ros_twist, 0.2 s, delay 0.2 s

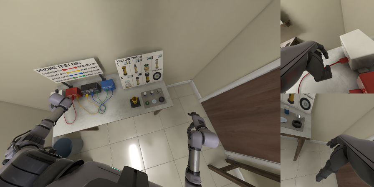R 383 -325 132, 0 0 -100, 100 0 0, 96, tips 15 -12 123, 26 105 124, 5 106 125, -16 106 122, -40 102 103. L 200 746 61, 15 12 -98, 70 -71 1, 10, tips 15 -29 108, 23 -65 110, 5 -44 74, -11 -40 66, -27 -37 59. Base. Head 17 69. Camera 214 17 876, 35 11 -93, 30 -96 0

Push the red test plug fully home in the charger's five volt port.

right_twist: {linear: {x: 0.000, y: 0.000, z: 0.000}, angular: {x: 0.00, y: 0.00, z: 0.00}}
right_gripper: {position: 0.096}
right_thumb: {thumb_x: 0.000, thumb_y: 0.000, thumb_z: 0.000}
right_index: {index_x: 0.000, index_y: 0.000, index_z: 0.000}
right_middle: {middle_x: 0.000, middle_y: 0.000, middle_z: 0.000}
right_ring: {ring_x: 0.000, ring_y: 0.000, ring_z: 0.000}
right_little: {little_x: 0.000, little_y: 0.000, little_z: 0.000}
left_twist: {linear: {x: -0.112, y: -0.061, z: 0.070}, angular: {x: 0.00, y: 0.00, z: 0.00}}
left_gripper: {position: 0.013}
left_thumb: {thumb_x: 0.000, thumb_y: 0.009, thumb_z: 0.000}
left_index: {index_x: -0.001, index_y: -0.006, index_z: 0.000}
left_middle: {middle_x: 0.000, middle_y: 0.000, middle_z: 0.000}
left_ring: {ring_x: 0.000, ring_y: 0.000, ring_z: 0.000}
left_little: {little_x: 0.000, little_y: 0.000, little_z: 0.000}
cmd_vel: {linear: {x: 0.000, y: 0.000}, angular: {z: 0.00}}
head: {pan: 0.00, tilt: 0.00}
